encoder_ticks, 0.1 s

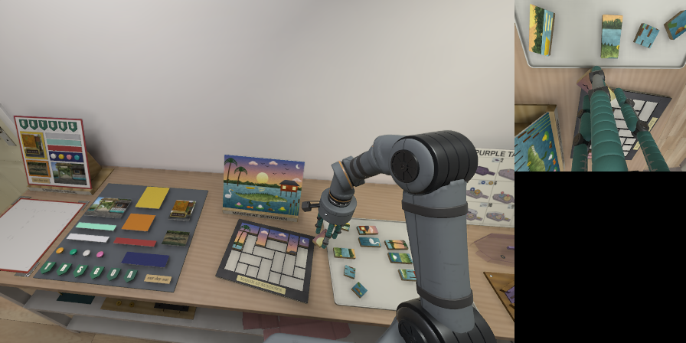R joints 49 -69 31 114 -11 41 54, 482 -8 75, 0 -1 -100, -70 -72 1, 49. Torso joints 776. Base. Camera 23 178 776, 73 8 -67, 11 -99 0
2608,1264,2400,3349,1918,2509,2666,49,776,0,0,2048

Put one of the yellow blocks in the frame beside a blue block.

2538,1232,2402,3344,1929,2512,2991,46,776,0,0,2048
